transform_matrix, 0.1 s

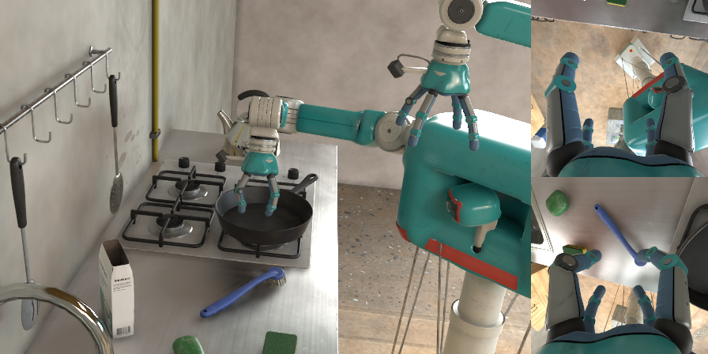R 387 -399 210, 23 18 -96, -97 7 -22, 67, tips 0 -41 123, 40 0 123, 0 40 123, -40 0 123. L 354 -13 503, 0 0 -100, 0 -100 0, 126, tips 0 73 123, 73 0 123, 0 -73 123, -73 0 123. Camera 1352 511 879, -67 -62 -41, -70 71 7
right matrix: -0.032 -0.972 0.233 0.387 -0.981 0.074 0.177 -0.399 -0.190 -0.223 -0.956 0.210; gripper: 0.067; thumb: 0.000 -0.041 0.123; index: 0.040 0.000 0.123; middle: 0.000 0.040 0.123; ring: -0.040 0.000 0.123
left matrix: 1.000 0.002 0.001 0.354 0.002 -1.000 -0.001 -0.013 0.001 0.001 -1.000 0.503; gripper: 0.126; thumb: 0.000 0.073 0.123; index: 0.073 0.000 0.123; middle: 0.000 -0.073 0.123; ring: -0.073 0.000 0.123

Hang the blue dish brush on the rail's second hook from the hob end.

right matrix: 0.097 -0.983 0.155 0.410 -0.987 -0.076 0.139 -0.392 -0.125 -0.166 -0.978 0.183; gripper: 0.068; index: 0.041 0.000 0.123; middle: 0.000 0.041 0.123; ring: -0.041 0.000 0.123
left matrix: 1.000 0.002 0.000 0.355 0.002 -1.000 -0.001 -0.013 0.000 0.001 -1.000 0.503
